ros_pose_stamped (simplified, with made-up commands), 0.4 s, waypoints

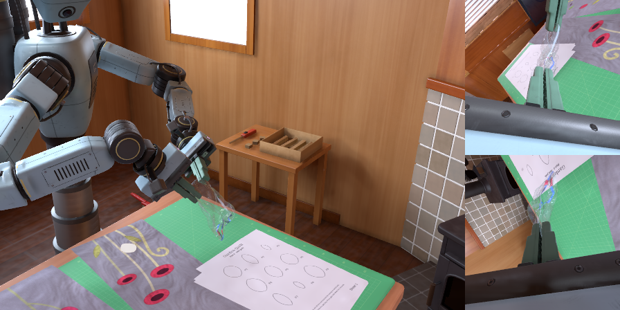R 355 -442 139, 64 21 -74, -70 -23 -68, 2. L 384 -332 125, 17 -96 -20, -68 3 -73, 2. Camera 311 -1371 661, 13 90 -42, 99 -13 1
right_pose: {position: {x: 0.3549, y: -0.4425, z: 0.1391}, orientation: {x: -0.756, y: 0.546, z: -0.213, w: 0.293}}
right_gripper: {position: 0.0018}
left_pose: {position: {x: 0.3844, y: -0.3322, z: 0.1255}, orientation: {x: 0.339, y: -0.697, z: 0.608, w: 0.174}}
left_gripper: {position: 0.0017}

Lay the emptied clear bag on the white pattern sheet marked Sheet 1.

right_pose: {position: {x: 0.3593, y: -0.4473, z: 0.1411}, orientation: {x: -0.752, y: 0.549, z: -0.215, w: 0.294}}
right_gripper: {position: 0.0000}
left_pose: {position: {x: 0.3807, y: -0.3140, z: 0.1306}, orientation: {x: 0.349, y: -0.697, z: 0.602, w: 0.170}}
left_gripper: {position: 0.0397}
